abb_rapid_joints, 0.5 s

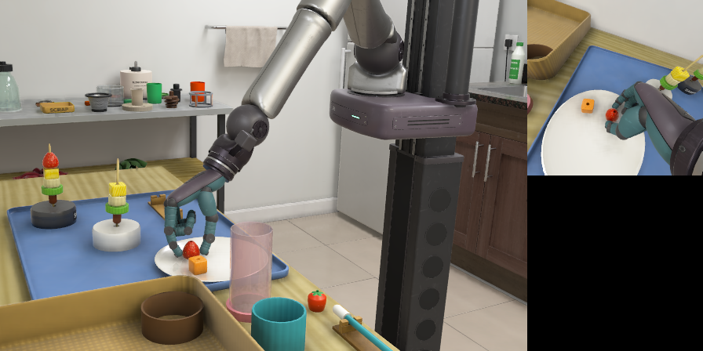R joints -46 63 -17 81 26 -2 30, 607 379 26, 3 34 -94, 100 -8 0, 16, tips 15 26 124, 16 69 125, 6 44 74, -9 40 66, -21 39 60. Torso joints 755. Camera 818 1317 420, -33 -91 -27, -94 33 3
MoveAbsJ [-46.5,63.4,-17.0,80.5,25.7,-1.7,29.6], vmax, fine, tool0;
g_MoveTo 15.5;
Set_thumb [15.3,25.5,124.2];
Set_index [15.7,68.6,125.2];
Set_middle [5.8,43.5,73.7];
Set_ring [-9.5,40.3,66.5];
Set_little [-20.9,39.0,60.0];
Set_torso [754.5];

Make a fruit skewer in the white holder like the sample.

g_MoveTo 0.0;
Set_thumb [15.8,32.1,123.4];
Set_index [16.0,61.7,124.6];
Set_middle [5.9,43.5,71.7];
Set_ring [-9.5,40.3,63.5];
Set_little [-20.9,39.0,58.0];
